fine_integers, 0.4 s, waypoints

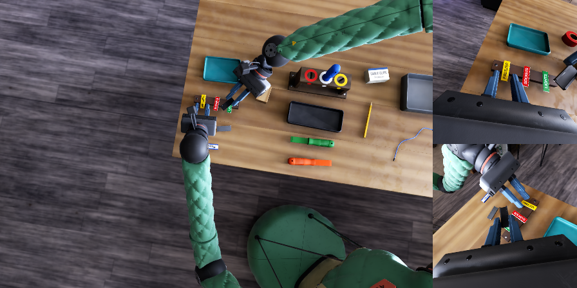R 771 -141 885, 1 76 -65, 100 -1 0, 18. L 830 -56 822, 53 -56 -64, -73 -68 0, 26. Camera 608 80 1804, 9 -9 -99, -66 -75 1
77107,-14079,88539,-17173,-16989,-7956,1773,82983,-5573,82248,23602,-10233,11106,2605

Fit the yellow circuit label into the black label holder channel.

77108,-14064,88541,-17271,-16934,-7961,4,83093,-5682,81882,23592,-10236,11123,2605
